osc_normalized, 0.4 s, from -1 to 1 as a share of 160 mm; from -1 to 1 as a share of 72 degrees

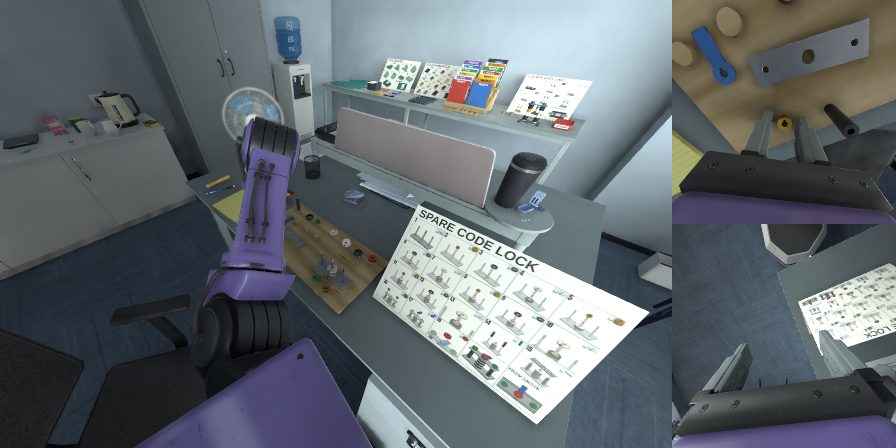R 461 -164 461, 0 0 -100, 0 100 0, 94. L 236 712 25, 0 0 -100, -42 -91 0, 33. Base. Head 56 42. Camera 97 70 626, 42 62 -67, 83 -56 0

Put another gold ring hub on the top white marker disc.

[0.000, 0.000, 0.000, 0.000, 0.000, 0.000, -1.00, 0.003, -0.001, -0.009, 0.001, 0.002, 0.000, 0.30, 0.000, 0.000, 0.000, 0.000, 0.000]
